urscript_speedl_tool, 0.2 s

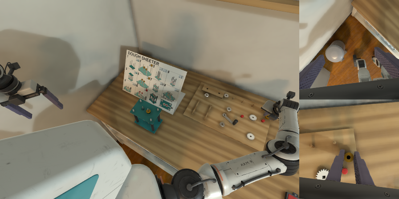R 613 856 397, 30 91 27, 67 0 -74, 24. L -523 542 322, 0 100 0, 95 0 30, 128. Base. Camera 890, -8 84 54, 100 10 0

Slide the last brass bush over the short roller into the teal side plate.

speedl(in_tool([0.015, 0.001, -0.033, 0.00, 0.00, 0.00]), a=5) # right
rq_move(254) # right
speedl(in_tool([0.000, 0.000, 0.000, 0.00, 0.00, 0.00]), a=5) # left
rq_move(0) # left
set_base([0.000, 0.000, 0.00])
